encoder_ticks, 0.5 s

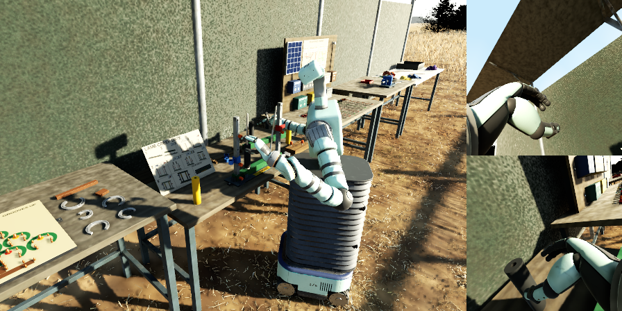R joints 9 45 25 78 12 -44 130, 501 -711 153, 90 -13 -42, -16 -99 -3, 62, tips 13 2 104, 20 76 105, 5 77 105. L joints -17 42 64 120 136 -37 -18, 352 510 455, 89 -39 -22, -33 -24 -91, 33, tips 13 -17 104, 20 -62 105, 6 -62 105. Torso joints 201. Base. Camera 125 1536 883, 24 -88 -41, -97 -25 -2
2153,2559,2336,2939,2181,1553,3531,62,13,2,104,20,76,105,5,77,105,1859,2531,2771,3412,3598,1624,1845,33,13,-17,104,20,-62,105,6,-62,105,201,0,0,2048

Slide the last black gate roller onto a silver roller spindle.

2217,2543,2319,2848,2079,1603,3549,62,13,2,104,20,76,105,5,77,105,1859,2531,2772,3413,3599,1624,1846,33,13,-17,105,20,-61,105,6,-62,105,201,0,0,2048
